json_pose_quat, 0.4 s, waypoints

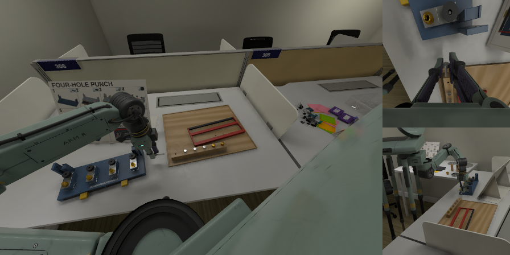R 543 -51 77, -1 -4 -100, 91 -41 1, 13. Base. Head -32 48. Camera 223 -42 543, 57 -36 -74, -53 -85 0
{"arm": {"position": [0.543, -0.051, 0.077], "rotation": [0.016, 0.840, 0.542, -0.017], "gripper": 0.013}, "base": [0.000, 0.000, 0.000], "head": [-0.560, 0.838]}

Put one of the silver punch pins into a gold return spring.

{"arm": {"position": [0.542, -0.052, 0.145], "rotation": [0.014, 0.840, 0.542, -0.019], "gripper": 0.000}}
